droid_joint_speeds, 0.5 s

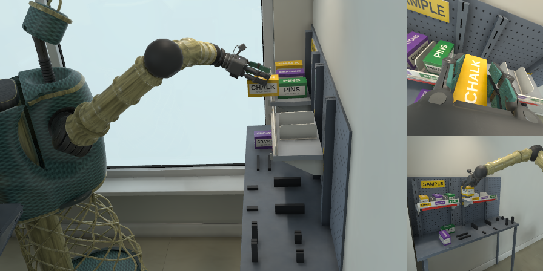R joints 142 38 44 114 57 77 106, 829 -282 1207, 77 -47 -43, -52 -85 0, 55. Torso joints 591. Base. Camera -29 -1779 1898, 32 82 -48, 91 -40 -9

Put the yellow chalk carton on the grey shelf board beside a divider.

[0.01, 0.27, -0.14, -0.15, -0.15, -0.28, -0.27, 0.53, 0.000, 0.000, 0.000, 0.000]
